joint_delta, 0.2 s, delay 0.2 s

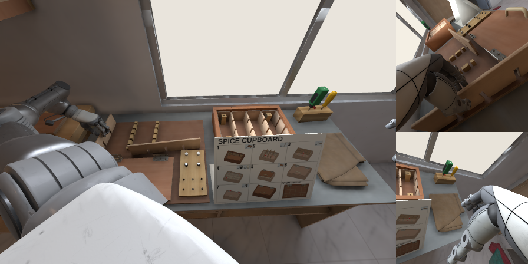R joints 67 53 -44 129 58 -103 76, 604 -152 407, 0 0 -100, 100 0 0, 104, tips 9 -10 133, 25 112 135, 7 113 135, -11 113 131. L joints -29 73 20 52 126 -88 -109, 185 791 84, 7 -8 -99, -64 76 -11, 24, tips 15 -30 134, 25 -70 136, 7 -71 135, -11 -44 71. Torso joints 803. Base. Head 41 48. Camera 113 55 700, 50 44 -75, 65 -76 0

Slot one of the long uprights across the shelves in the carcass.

L514494493490490500495498t500499500i500502500m500500500r500500499 B500500500
